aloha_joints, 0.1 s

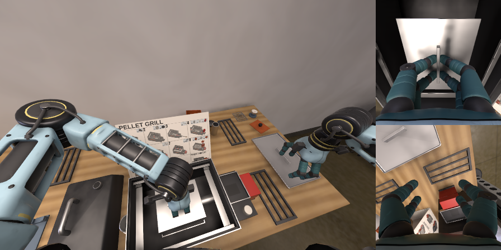R joints -23 76 26 125 -99 99 35, 353 -389 219, 0 0 -100, -99 12 0, 74, tips 19 -45 131, 19 45 131, -19 45 131, -19 -45 131. L joints 91 21 -108 134 -102 78 129, 242 30 157, 0 1 -100, 97 26 0, 0, tips 19 8 131, 19 -8 131, -19 -8 131, -19 8 131. Torso joints 729. Base. Head 0 47. Camera 133 -1 669, 68 0 -73, 0 -100 0
[1.580, 0.373, -1.877, 2.339, -1.774, 1.353, 2.252, 0.00, 0.019, 0.008, 0.131, 0.019, -0.008, 0.131, -0.019, -0.008, 0.131, -0.019, 0.008, 0.131, -0.410, 1.323, 0.460, 2.176, -1.736, 1.727, 0.610, 0.67, 0.019, -0.045, 0.131, 0.019, 0.045, 0.131, -0.019, 0.045, 0.131, -0.019, -0.045, 0.131, 0.729, 0.000, 0.000, 0.000, 0.001, 0.820]

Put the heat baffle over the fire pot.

[1.549, 0.352, -1.956, 2.317, -1.864, 1.303, 2.275, 0.00, 0.019, -0.008, 0.123, 0.019, 0.015, 0.118, -0.019, 0.014, 0.118, -0.019, -0.014, 0.118, -0.407, 1.323, 0.464, 2.177, -1.732, 1.732, 0.611, 0.66, 0.019, -0.045, 0.131, 0.019, 0.045, 0.131, -0.019, 0.045, 0.131, -0.019, -0.045, 0.131, 0.727, 0.000, 0.000, 0.000, 0.001, 0.820]
